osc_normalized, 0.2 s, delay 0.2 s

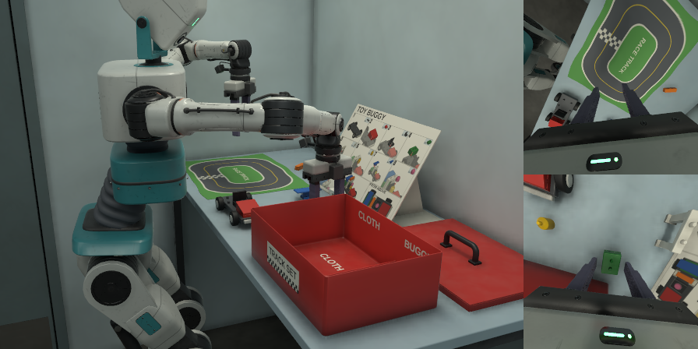R 498 -162 814, 0 -1 -100, 93 36 0, 66. L 339 271 966, 0 0 -100, 63 78 0, 54. Base. Camera 66 -1469 1375, 18 93 -30, 98 -19 -1

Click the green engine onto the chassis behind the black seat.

[0.000, 0.002, -0.015, -0.005, 0.003, 0.000, 0.60, 0.000, 0.000, 0.000, 0.000, 0.000, 0.000, 0.15, 0.000, 0.000, 0.000]
